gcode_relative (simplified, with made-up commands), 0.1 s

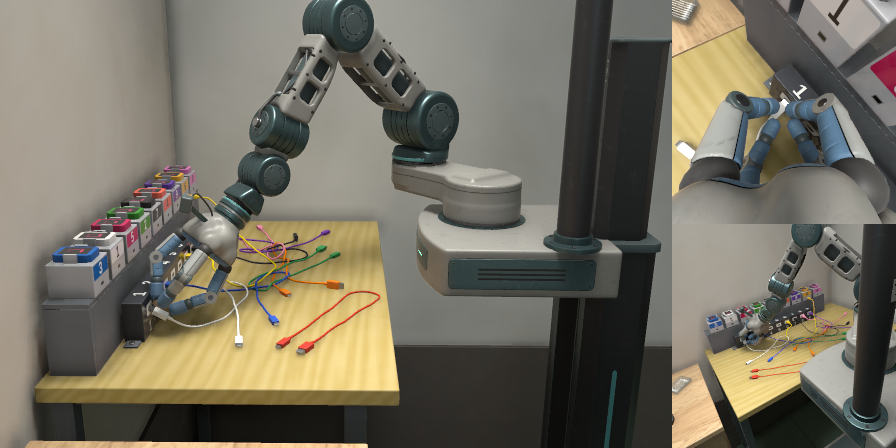R 592 200 55, 57 43 -70, 28 -90 -32, 23, tips 0 -21 157, 16 0 155, 0 20 157, -21 0 157. Base. Camera 267 1257 479, 5 -96 -27, -100 -5 0

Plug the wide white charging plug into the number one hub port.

G91 G1 X-1.3 Y0.0 Z0.3 A-2.8 B-0.9 C1.2 S24.9
M100 (index) 1.6 0.0 0.7
